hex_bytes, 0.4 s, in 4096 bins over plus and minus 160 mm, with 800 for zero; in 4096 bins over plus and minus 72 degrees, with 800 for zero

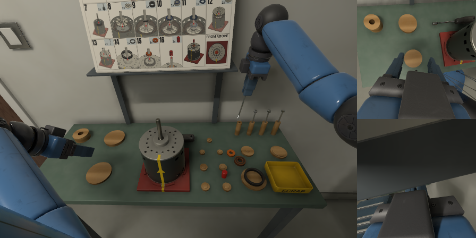R 232 313 524, -3 99 11, 7 -10 99, 9. L -322 378 334, 20 82 54, 94 0 -34, 66. Base. Camera 1314, -3 64 77, 100 5 0

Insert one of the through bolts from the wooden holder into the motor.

9555756AC6F08C08E7FEA8008008008008008004D7800800800
